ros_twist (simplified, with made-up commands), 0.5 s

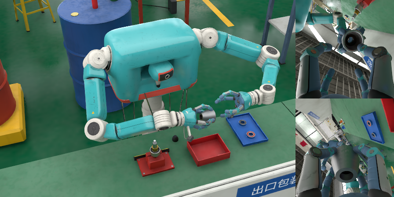R 417 112 234, 3 98 -20, -98 -1 -21, 52, tips 0 -30 122, 33 0 122, 0 35 123, -32 0 123. L 414 174 269, -2 -100 -3, 21 2 -98, 75, tips 0 44 123, 44 0 123, 0 -44 123, -44 0 123. Base. Camera 1435 -474 1304, -73 23 -64, 32 95 -4

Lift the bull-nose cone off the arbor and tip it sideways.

right_twist: {linear: {x: 0.001, y: 0.019, z: 0.002}, angular: {x: 0.10, y: 0.02, z: -0.01}}
right_gripper: {position: 0.037}
right_thumb: {thumb_x: 0.000, thumb_y: 0.000, thumb_z: 0.000}
right_index: {index_x: 0.000, index_y: 0.000, index_z: 0.000}
right_middle: {middle_x: 0.000, middle_y: 0.000, middle_z: 0.000}
right_ring: {ring_x: 0.000, ring_y: 0.000, ring_z: 0.000}
left_twist: {linear: {x: 0.000, y: 0.000, z: 0.000}, angular: {x: 0.00, y: 0.00, z: 0.00}}
left_gripper: {position: 0.075}
left_thumb: {thumb_x: 0.000, thumb_y: 0.000, thumb_z: 0.000}
left_index: {index_x: 0.000, index_y: 0.000, index_z: 0.000}
left_middle: {middle_x: 0.000, middle_y: 0.000, middle_z: 0.000}
left_ring: {ring_x: 0.000, ring_y: 0.000, ring_z: 0.000}
cmd_vel: {linear: {x: 0.000, y: 0.000}, angular: {z: 0.000}}
